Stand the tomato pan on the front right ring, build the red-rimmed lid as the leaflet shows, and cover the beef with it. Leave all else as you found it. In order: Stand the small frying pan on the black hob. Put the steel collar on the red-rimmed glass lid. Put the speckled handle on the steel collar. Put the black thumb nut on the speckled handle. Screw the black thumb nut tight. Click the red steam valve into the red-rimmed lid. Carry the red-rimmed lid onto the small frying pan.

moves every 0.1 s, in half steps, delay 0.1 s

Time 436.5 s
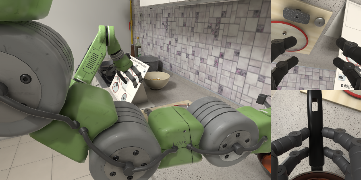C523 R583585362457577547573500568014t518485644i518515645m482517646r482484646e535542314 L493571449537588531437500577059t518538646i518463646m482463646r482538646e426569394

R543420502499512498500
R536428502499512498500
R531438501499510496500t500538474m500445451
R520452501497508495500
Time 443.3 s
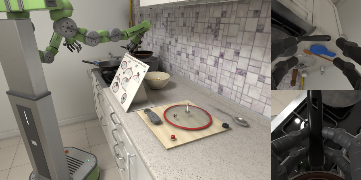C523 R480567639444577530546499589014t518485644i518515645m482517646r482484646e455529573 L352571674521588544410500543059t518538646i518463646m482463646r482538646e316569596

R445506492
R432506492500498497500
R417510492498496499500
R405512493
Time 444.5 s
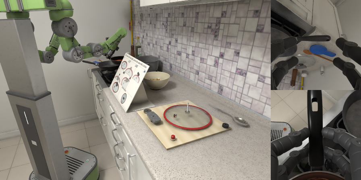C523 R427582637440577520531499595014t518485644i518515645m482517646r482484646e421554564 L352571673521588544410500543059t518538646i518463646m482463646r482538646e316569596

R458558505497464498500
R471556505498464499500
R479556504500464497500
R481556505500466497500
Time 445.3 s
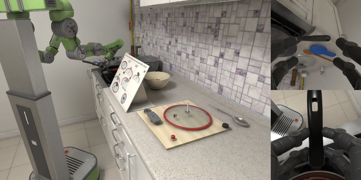C523 R417606641436577494492501600014t518485644i518515645m482517646r482484646e420554576 L352571674521588544410500543059t518538646i518463646m482463646r482538646e316569596

R497524507i500446453m500445448r500554452
R500514500
R501504498
R500500497
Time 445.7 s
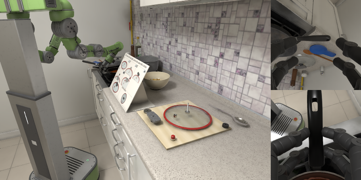C523 R417610642437577494492501600014t518485644i518515645m482517646r482484646e420556577 L352571674521588544410500543059t518538646i518463646m482463646r482538646e316569596

hold
hold
hold
hold
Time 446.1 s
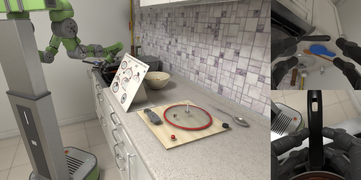C523 R417610642437577495492501600014t518485644i518515645m482516646r482484646e420556577 L352571674521588544410500543059t518538646i518463646m482463646r482538646e316569596

R502496497
hold
R502498497
hold
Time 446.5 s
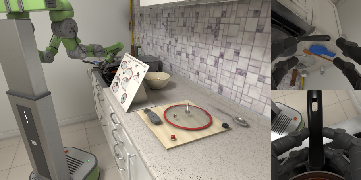C523 R417610642437577495492501600014t518485645i518515645m482517646r482484646e420556577 L352571674521588544410500543059t518538646i518463646m482463646r482538646e316569596

hold
hold
R498498499502500501500t500523489i500464480m500462478r500537479 L477498510500522500500
Rt500502499i500496499m500496499r500504499 L455498521500546500500
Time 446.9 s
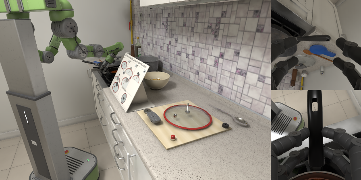C523 R417610642437577495492500600014t518485645i518515645m482516646r482484646e420556577 L352571674521588543410500544059t518538646i518462646m482462646r482538646e316569596

Rt500499500i500501500m500501500r500500501 L447498524500552500500
Rt500499500i500501500m500501500r500499500 L453500521500546500500
Rt500499499i500501499m500501499 L472498513500528500500
Rt500498500i500501500m500501500r500499499
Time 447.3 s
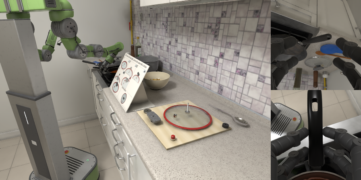C523 R417610642436577495493500600020t518482645i518518646m482519646r482481647e420556577 L342571679535588533431501573059t518538646i518462646m482462646r482538646e309566601

Rt500491501i500510500m500509500r500491499
R504496495t500484501i500518500m500515500r500483499
R515480497t500482501i500519500m500517500r500482500
R528462500500498497500t500489501i500512500r500488500
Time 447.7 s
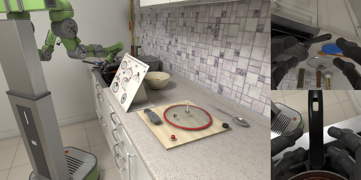C523 R419609642436577495493500600050t518467646i518533646m482532647r482467646e421555577 L342571679535588533431500573059t518538646i518462646m482462646r482538646e309566601

R537444502501494493500
R541430500501486486500r500499500
R534420496506468474500
R523416493510452459500e476422517
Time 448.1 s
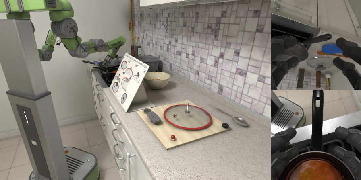C523 R427596642446583490481499598059t518462647i518538646m482538646r482462646e423542581 L342571679535588533431500573059t518538646i518462646m482462646r482538646e309566601

R515418491515444453500e458440502 Le500500500
R509422489520442452500
R507428488523442455500e450476470
R508428486528442458500e453498460
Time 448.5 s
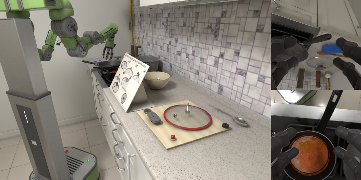C523 R431580641481598489444499583060t518462647i518538646m482538646r482462646e413532577 L342571679535588533431500573059t518538646i518462646m482462646r482538646e309566601

R511430486533442462500
R511430486536440465500
R511430483541442468500
R507432482542442472500
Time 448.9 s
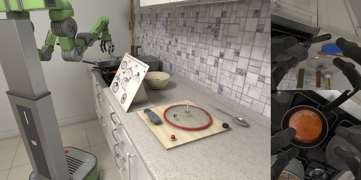C523 R434565639507599513415499552060t518462647i518538646m482538646r482462646e406537565 L342571679535588533431500573059t518538646i518462646m482462646r482538646e309566601

R499438479545444479500
R489446476547444483500
R468456467547444489500 L500500497
R447466460546446493500
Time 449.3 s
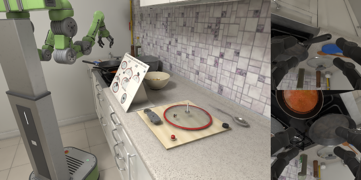C523 R431554635506587549401500513060t518462647i518538646m482538646r482462646e404551552 L342571679535588533431500573059t518538646i518462646m482462646r482538646e309566601

R428480455541452500500
R420492456534460502500
R429498464525470504500
R449500477516480505500
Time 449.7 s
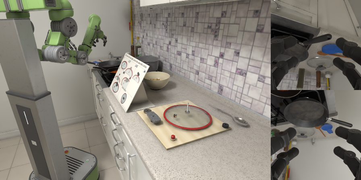C523 R416551627489572569401501484060t518462647i518538646m482538646r482462646e399563539 L342571678535588533431500573059t518538646i518462646m482462646r482538646e309566601

R475500490509490505500
R493502497503496502500
R500500497
hold
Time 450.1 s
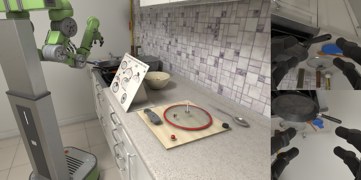C523 R413551626485569571402500479060t518462647i518538646m482538646r482462646e398566537 L342571679535588533431500573059t518538646i518462646m482462646r482538646e309566601

hold
B498497500
B495493499
B491487498
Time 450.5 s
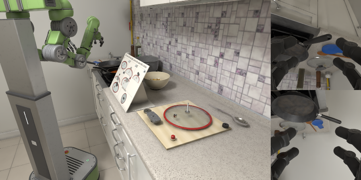C523 R413551625485569571402500479060t518462647i518538646m482538646r482462646e399565535 L343571678535588532431501573059t518538646i518462646m482462646r482538646e310566600

B488482498
B484476497
B481472496
B478467496
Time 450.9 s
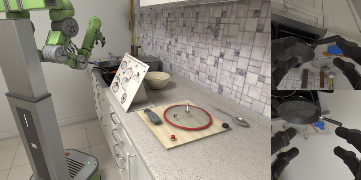C523 R420551615486569571402500480060t518462647i518538646m482538646r482462646e404565525 L350571668535588532432500573059t518538646i518462646m482462646r482538646e316566590

B475463496
B472458495
B469454494
B467451494
